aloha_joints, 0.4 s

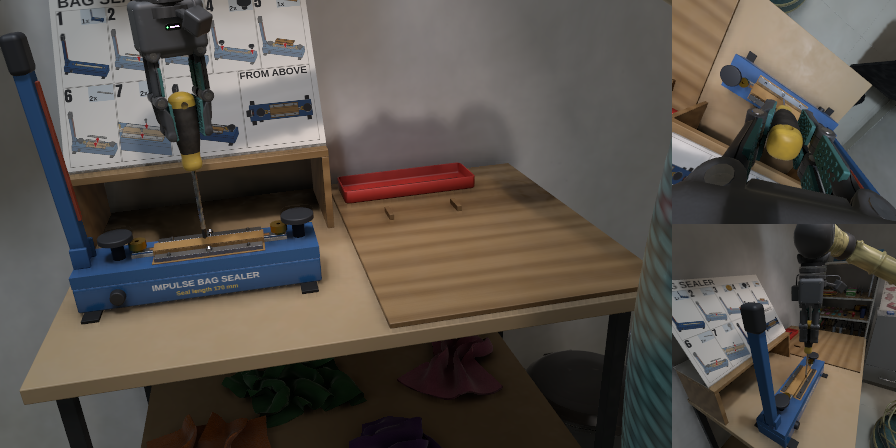R joints 119 24 71 89 -64 -85 -100, 775 -3 252, 1 -1 -100, 35 94 -1, 31. Torso joints 534. Base. Camera 80 422 435, 66 -64 -40, -72 -69 -7
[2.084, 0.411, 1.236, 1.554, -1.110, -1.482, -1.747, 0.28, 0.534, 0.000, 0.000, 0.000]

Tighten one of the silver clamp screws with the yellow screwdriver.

[2.013, 0.433, 1.337, 1.557, -1.175, -1.544, -2.552, 0.00, 0.534, 0.000, 0.000, 0.000]
